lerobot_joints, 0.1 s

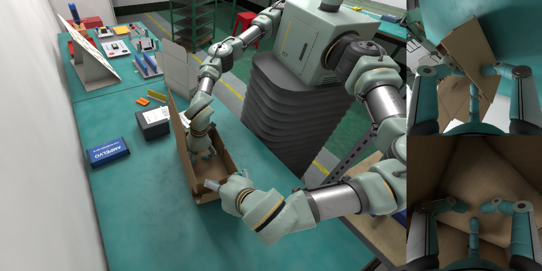R joints 76 -19 -95 43 -128 95 118, 516 165 -2, 1 0 -100, -14 99 0, 26, tips 0 -22 129, 18 10 128, -17 10 129. L joints 88 67 -100 74 -68 88 62, 497 375 133, 4 -69 -72, -2 72 -69, 31, tips 0 24 133, 20 -12 132, -20 -11 132. Torso joints 332. Base. Camera 648 645 655, -21 -66 -72, -96 27 3
{"right_j1.pos": 75.7, "right_j2.pos": -19.1, "right_j3.pos": -95.5, "right_j4.pos": 43.3, "right_j5.pos": -127.9, "right_j6.pos": 94.9, "right_j7.pos": 117.5, "right_grip.pos": 18, "right_thumb_x.pos": 0.0, "right_thumb_y.pos": -22.0, "right_thumb_z.pos": 128.5, "right_index_x.pos": 17.8, "right_index_y.pos": 10.1, "right_index_z.pos": 128.3, "right_middle_x.pos": -17.4, "right_middle_y.pos": 10.0, "right_middle_z.pos": 128.6, "left_j1.pos": 87.6, "left_j2.pos": 66.7, "left_j3.pos": -100.2, "left_j4.pos": 74.0, "left_j5.pos": -68.1, "left_j6.pos": 87.7, "left_j7.pos": 61.8, "left_grip.pos": 22, "left_thumb_x.pos": 0.0, "left_thumb_y.pos": 24.0, "left_thumb_z.pos": 133.1, "left_index_x.pos": 19.6, "left_index_y.pos": -11.8, "left_index_z.pos": 132.4, "left_middle_x.pos": -20.4, "left_middle_y.pos": -11.2, "left_middle_z.pos": 132.4, "t1.pos": 331.7, "forward.pos": 0.0, "left.pos": 0.0, "turn_left.pos": 0.0}

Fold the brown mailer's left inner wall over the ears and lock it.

{"right_j1.pos": 74.6, "right_j2.pos": -19.4, "right_j3.pos": -95.6, "right_j4.pos": 42.2, "right_j5.pos": -127.9, "right_j6.pos": 94.2, "right_j7.pos": 117.2, "right_grip.pos": 24, "right_thumb_x.pos": 0.0, "right_thumb_y.pos": -25.4, "right_thumb_z.pos": 132.1, "right_index_x.pos": 22.5, "right_index_y.pos": 13.2, "right_index_z.pos": 132.1, "right_middle_x.pos": -21.6, "right_middle_y.pos": 12.4, "right_middle_z.pos": 132.1, "left_j1.pos": 85.3, "left_j2.pos": 65.8, "left_j3.pos": -96.4, "left_j4.pos": 79.3, "left_j5.pos": -60.9, "left_j6.pos": 83.1, "left_j7.pos": 66.9, "left_grip.pos": 21, "left_thumb_x.pos": 0.0, "left_thumb_y.pos": 22.0, "left_thumb_z.pos": 132.1, "left_index_x.pos": 19.9, "left_index_y.pos": -12.1, "left_index_z.pos": 132.5, "left_middle_x.pos": -20.4, "left_middle_y.pos": -11.1, "left_middle_z.pos": 132.5, "t1.pos": 331.4, "forward.pos": 0.0, "left.pos": 0.0, "turn_left.pos": 0.0}
